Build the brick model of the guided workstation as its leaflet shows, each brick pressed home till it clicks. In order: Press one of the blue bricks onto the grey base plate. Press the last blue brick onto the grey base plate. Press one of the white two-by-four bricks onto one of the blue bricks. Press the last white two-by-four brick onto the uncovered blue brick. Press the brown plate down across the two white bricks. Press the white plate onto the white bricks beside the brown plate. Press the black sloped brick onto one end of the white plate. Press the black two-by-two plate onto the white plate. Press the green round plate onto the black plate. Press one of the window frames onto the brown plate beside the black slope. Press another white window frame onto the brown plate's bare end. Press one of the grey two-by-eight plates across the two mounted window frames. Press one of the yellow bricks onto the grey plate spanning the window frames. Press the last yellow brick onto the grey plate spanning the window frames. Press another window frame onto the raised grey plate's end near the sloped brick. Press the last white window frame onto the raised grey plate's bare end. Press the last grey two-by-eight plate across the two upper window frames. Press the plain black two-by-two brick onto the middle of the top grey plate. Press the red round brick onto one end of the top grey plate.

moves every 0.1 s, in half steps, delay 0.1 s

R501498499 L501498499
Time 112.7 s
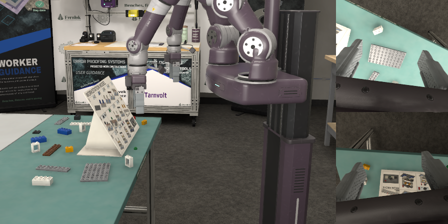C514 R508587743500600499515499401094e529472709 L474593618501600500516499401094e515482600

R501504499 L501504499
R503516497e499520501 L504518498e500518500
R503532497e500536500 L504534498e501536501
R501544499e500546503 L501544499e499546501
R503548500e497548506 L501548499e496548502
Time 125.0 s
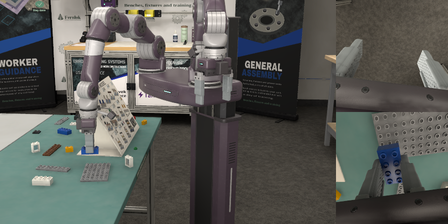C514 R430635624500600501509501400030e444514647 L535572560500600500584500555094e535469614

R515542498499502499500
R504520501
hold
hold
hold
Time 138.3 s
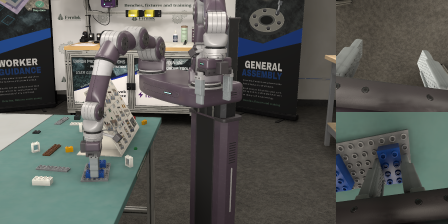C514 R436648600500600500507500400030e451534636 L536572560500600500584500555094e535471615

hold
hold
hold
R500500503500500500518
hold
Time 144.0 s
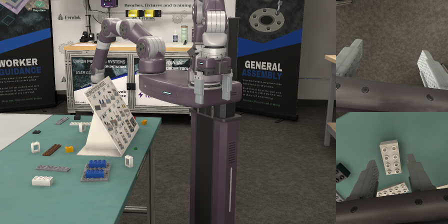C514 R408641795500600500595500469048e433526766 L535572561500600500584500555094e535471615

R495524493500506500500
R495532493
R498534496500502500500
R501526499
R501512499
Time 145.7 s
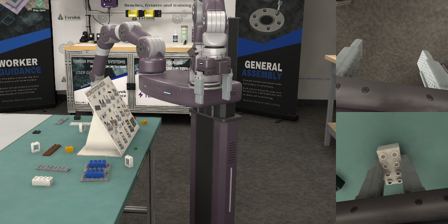C514 R407649795500600500594500466030e432533766 L535572561500600500584500555094e535471615

R490448461
R484434426
R477432398
R473434384
R474438377
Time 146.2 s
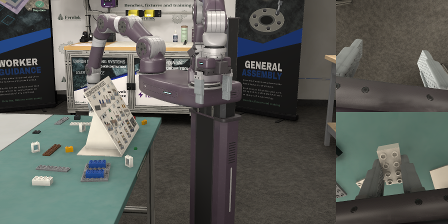C514 R403637780499600501594501466030e429518757 L535572561500600500584500555094e535471615

R477440377e479432422 Le500502500
R478442375
R478446375
R481446372
R482448371497506500500
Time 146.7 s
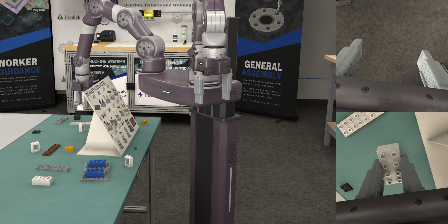C514 R397621748499600501594501466030e424501735 L535572561500600500584500555094e535471615

R485452368497514500500
R489458369496524499500
R491460370496532499500
R494464370497538500500
R498466366497542500500
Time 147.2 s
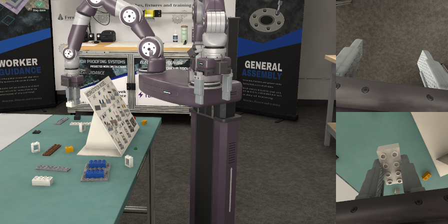C514 R393609714500600501587501450030e427491711 L535572560500600500584500555094e535471615

R502472364496544499500
R506478365496544499500
R513486366497546500500
R519492363497548500500
R529504367497546500500
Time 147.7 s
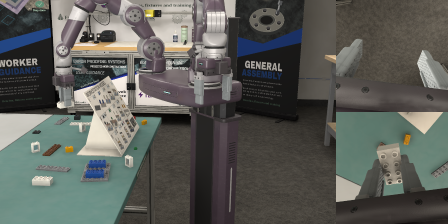C514 R393603678500600502559501420030e431488690 L535572560500600500584500555094e535471615

R537514369497546500500
R549526374497544500500
R557538384494540500500
R567552396494536500500
R576562410497530500500
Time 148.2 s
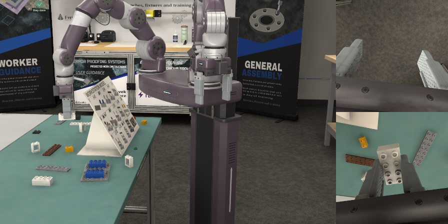C514 R404608644500600502522502402030e436495669 L535572560500600500584500555094e535471615

R584574425497518500500
R589580440496508499500
R586582459
R577578475
R557568487
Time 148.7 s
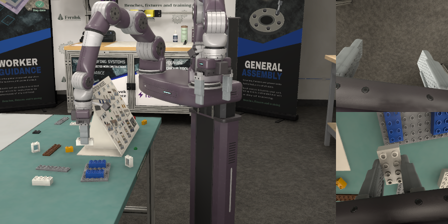C514 R425628625500600501507501400030e444509651 L535572560500600500584500555094e535471615

R537552495
R518530501
hold
R502500504500500500500
R500498503
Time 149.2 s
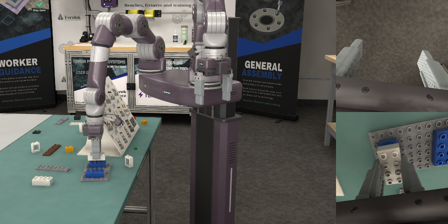C514 R434640623500600500507500400030e447517646 L535572560500600500584500555094e535471615

hold
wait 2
R502498504
R500498506
hold
hold
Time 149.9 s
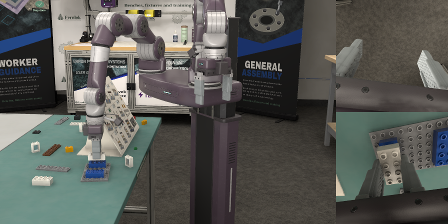C514 R434640623500600500507500400030e447517646 L535572560500600500584500555094e535471615

hold
R502504504
R502508504
R501508501
R501506501
R500504503
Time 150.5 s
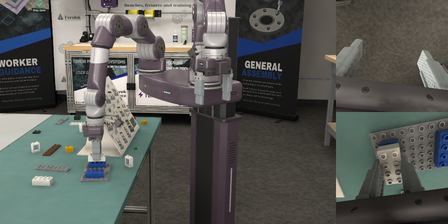C514 R434641624500600500507500400030e447519645 L535572560500600500584500555094e535471615

R500504503
hold
hold
R500508503501500499500
R500516503
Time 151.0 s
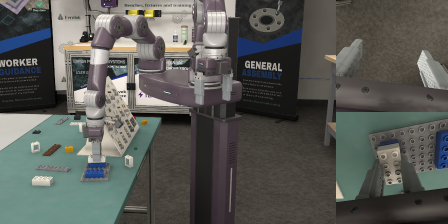C514 R434642624500600500507500400030e446519645 L535572560500600500584500555094e535471615

R500522503
R500524503
R500522503
R500520503
R500512503
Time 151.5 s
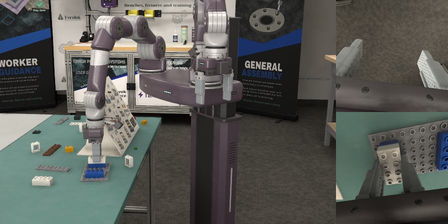C514 R434643624500600501507501400030e446521645 L536572561500600500584500555094e535471615

R500504503
R500502503
hold
hold
R500502503500500500518
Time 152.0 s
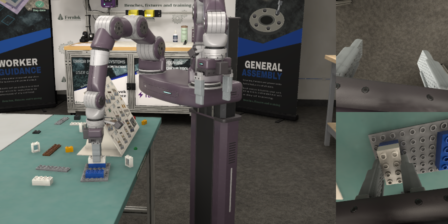C514 R434643624500600501507501400030e446520645 L535572560500600500584500555094e535471615

hold
hold
hold
R500492503
R500472503
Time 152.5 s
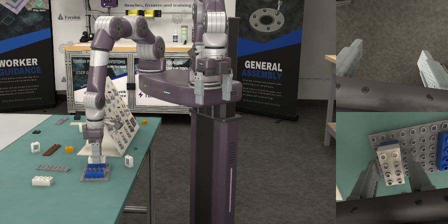C514 R434643624500600501507501400048e446521645 L535572560500600500584500555094e535471615

R493452505497500500500
R467460516499508499500
R443478524500516500500
R442492526500516500500
R456498519500512500500
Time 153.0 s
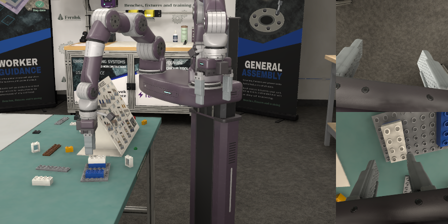C514 R426635627500600500500500400048e443514650 L535572560500600500584500555094e535471615

R476500511
hold
R500498503
hold
R500498503500502500500
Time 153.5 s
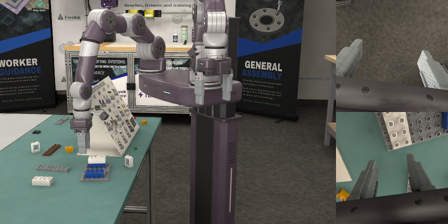C514 R421635628501600500496500400048e439515652 L535572560500600500584500555094e535471615

B507503500
B519508500
B532513500
B543518499
B551521499
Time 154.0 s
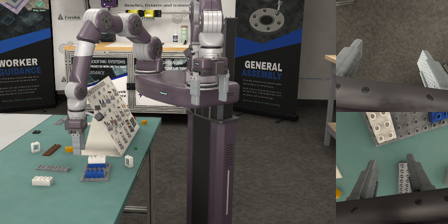C514 R416635621500600500495500400048e435514645 L530572552500600500584501555094e531471608

B555523499
B555523500
B553522500
B546519499
B536515499
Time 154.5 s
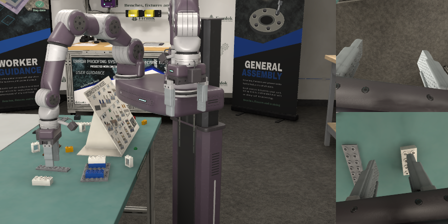C514 R398635593501600500495500400048e418514619 L512572525500600500584500555094e514471582

B524510500
hold
hold
hold
hold
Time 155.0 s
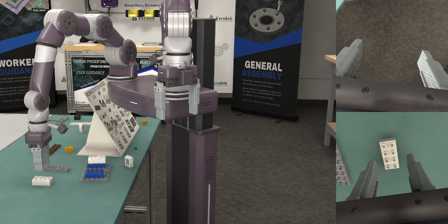C514 R394635587500600500495500400048e411514610 L508572518500600500584500555094e508471573

hold
hold
hold
hold
hold
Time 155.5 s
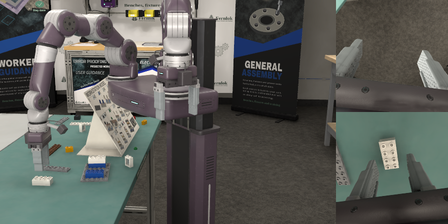C514 R393635586501600500495500400048e411515610 L507572517500600500584500555094e507471572

hold
R499518501
R497534500499500501500
R497526500
hold
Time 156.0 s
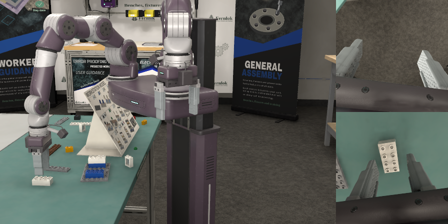C514 R393640586500600500495500400048e410518609 L507572518500600500584500555094e507471572

hold
hold
hold
hold
R499514507500504500500
R496528513500506500500
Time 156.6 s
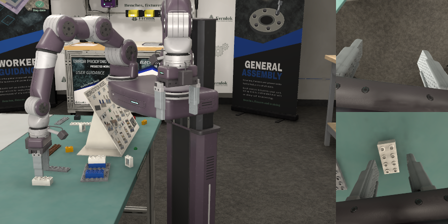C514 R393640586500600500495500400048e410519609 L507572518500600500584500555094e507471572

R496536510
R497534506500502500500
R500524503
R501512501
R501504501
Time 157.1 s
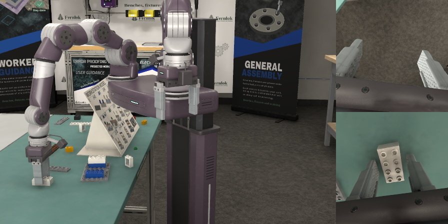C514 R392649588500600500491500400048e408526608 L507572518500600500584500555094e507471572

hold
hold
R500498503500500500460
R500498503500500500460
R500498503500500500460
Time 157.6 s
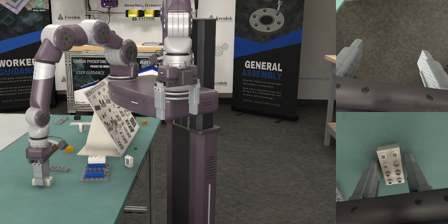C514 R392649588500600500491500400031e408527607 L507572518500600500584500555094e507471572

R501498501500500500490
R501494501500500500490
R512470505500500500490
R529448510500498500500
R566448519500494500500
R603460529500488500500
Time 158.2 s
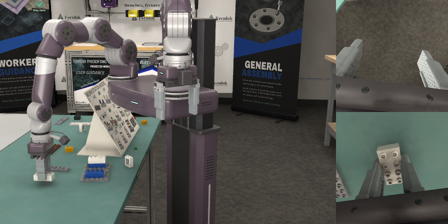C514 R395644588500600500492500400030e410521608 L507572518500600500584500555094e507471572

R622470535500486500500
R626478536501486499500
R618488534500486497500e569476471 Le500502500
R604496532501490499500e562488464 Le500504500
R573512526501494499500
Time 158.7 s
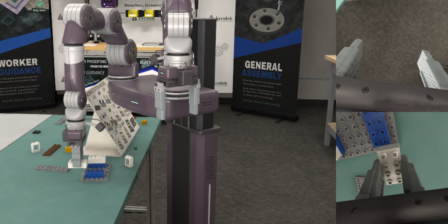C514 R425636596500600499504499400030e429509605 L507572518500600500584500555094e507471572

R542524516
R519518506499498499500
hold
hold
hold
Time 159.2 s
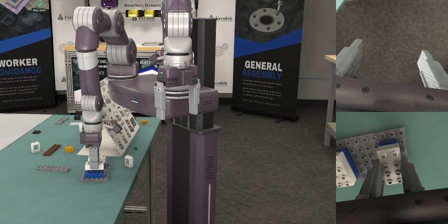C514 R436639599500600500507500400030e436512600 L507572518500600500584500555094e507471573

R499504504
R499508504
R497508503
R499508501
R500506503
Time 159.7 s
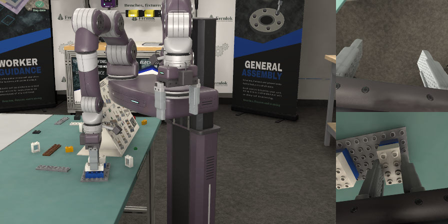C514 R435641600500600500507500400030e435514600 L507572518500600500584500555094e507471573

R500504503
hold
hold
R500508503
R500516503501500501500
R500520503
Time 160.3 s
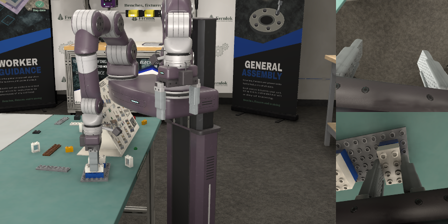C514 R435642600500600500507500400030e435515599 L507572518500600500584500555094e507471573

R500524503501500499500
hold
hold
R500510503
R500502503
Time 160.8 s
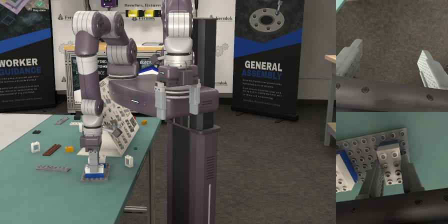C514 R435643600500600501507501400030e435516599 L507572518500600500584500555094e507471572

R500500503
hold
hold
hold
R500500503500500500518
hold
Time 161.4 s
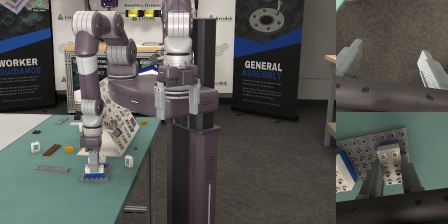C514 R435643600500600501507501400030e435516599 L507572518500600500584500555094e507471573

hold
hold
R499494501
R490472505
R476450511499496499500
R436458526499482499500
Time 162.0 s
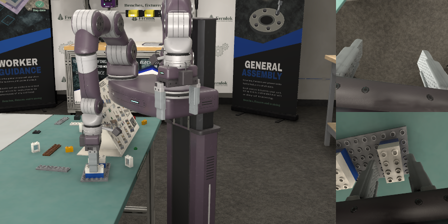C514 R435640600500600501507501400048e435513600 L507572517500600500584500555094e507471573

R396478541500468500500
R375494549501458501500e392494553 Le500502500
R374500550501450501500e398502559
R380500555501446501500
R384498568500440503500
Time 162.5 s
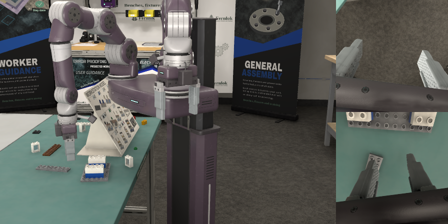C514 R409635610501600500537500407048e412508614 L507572518500600500584500555094e508472573

R397496584500440503500
R407496599501438501500
R429496614501438501500
R448494623501440501500
R462494628503444503500
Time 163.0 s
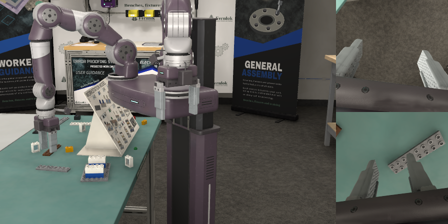C514 R385636634501600499581499441048e391508638 L507572518500600500584500555094e508472573

R472496632503448503500
R479500624503456503500
R483506611504464501500
R485518579503476500500
R489526544503486500500
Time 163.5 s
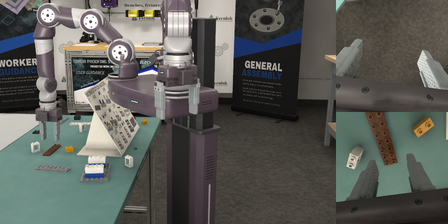C514 R379636666500600499598500482048e387509667 L507572518500600500584500555094e508472573

R495518520
R497506506501498501500
R500498500
hold
hold
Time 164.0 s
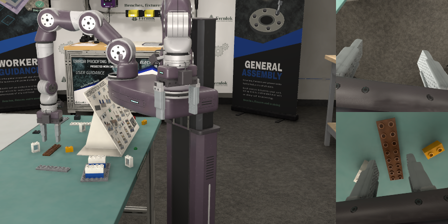C514 R378640672500600500599500488048e386513672 L507572518500600500584500555094e507472573

hold
hold
hold
R501498499
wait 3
R503524500
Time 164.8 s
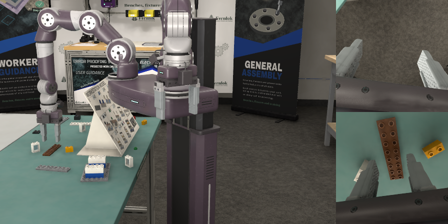C514 R378640672500600500599500488048e386513671 L507572518500600500584500555094e507472573

R503546500
R501546501500502500500
R501532501
R501518501
R500510500
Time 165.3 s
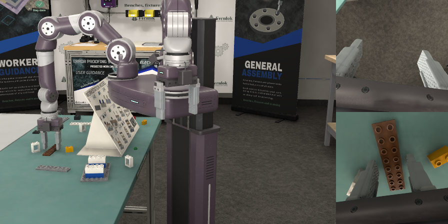C514 R378649672501600500599499487048e386522671 L507572518500600500584500555094e507472573

hold
hold
hold
R501498501501500501460
R501498501501500501460
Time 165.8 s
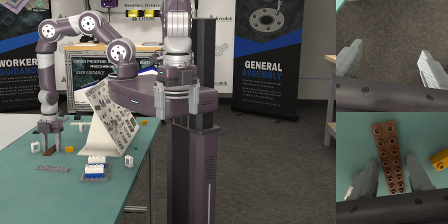C514 R378651672500600500599500487048e386524671 L507572518500600500584500555094e507472573

R500498500500500500460
R501498499500500500490
R501480499500500500490
R503448497500498500490
R514422478
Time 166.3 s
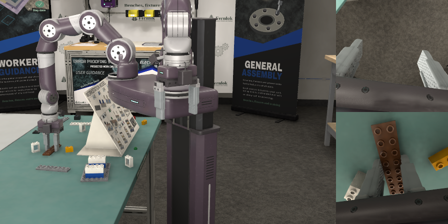C514 R378649672500600501599500487031e387522671 L507572518500600500584500555094e507472573

R533410449500496500500
R550426418499492499500
R566460395499490499500
R572488385499490499500
R572498382497490497500
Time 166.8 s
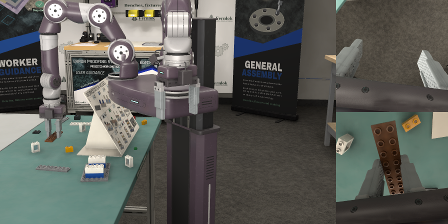C514 R387631656499600501600501492031e397504657 L507572518500600500584500555094e507472573

R576500380497490497500
R578502384496490499500
R585502388496490499500
R594502396497490497500
R602502420497492497500
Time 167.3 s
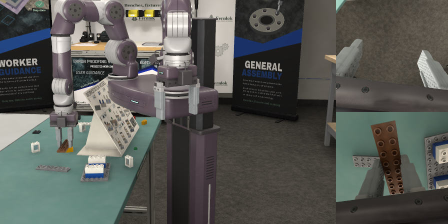C514 R406631625498600502600502501031e415504631 L507572518500600500584500555094e507472573

R611506449496492496500
R594514474
R562528491
R531530498500498497500
R511516502
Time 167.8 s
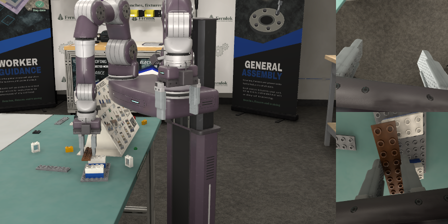C514 R429634611499600500600501506031e434507621 L508572518500600500584500555094e507472573

hold
R501500501
hold
hold
R500504500
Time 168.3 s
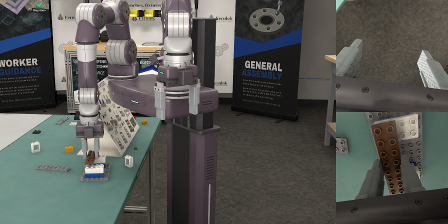C514 R431636612500600501600500507031e434509619 L507572518500600500584500555094e507472573

R500508500
R500508503
R500508503
R500506500
R499504501
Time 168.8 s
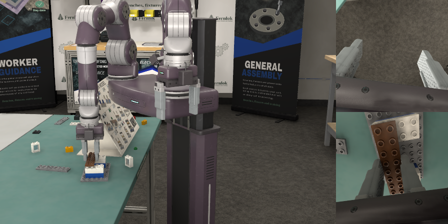C514 R431638611500600500600500507031e434511619 L507572518500600500584500555094e507472573

hold
hold
hold
R501498501
R501496501
hold
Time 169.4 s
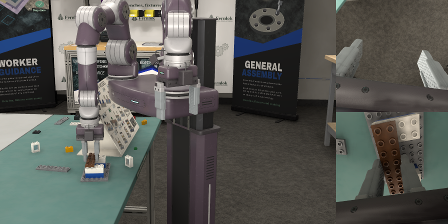C514 R431638611500600501600500507031e434512619 L507572518500600500584500555094e507472573

R499498501499500501500
R499502501
R499506501
R500510503
R500516503
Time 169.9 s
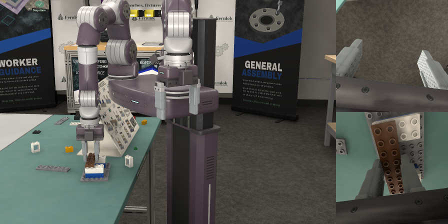C514 R431639611499600501600501507031e435512620 L507572518500600500584500555094e507472573

R500522503
R500526503
R500526503
hold
R499508504
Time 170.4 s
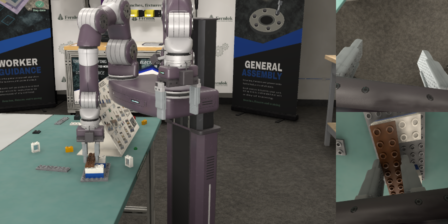C514 R431640611499600500600501507031e435513621 L508572518500600500584500555094e507472573

R499500504
R499498504
hold
hold
hold
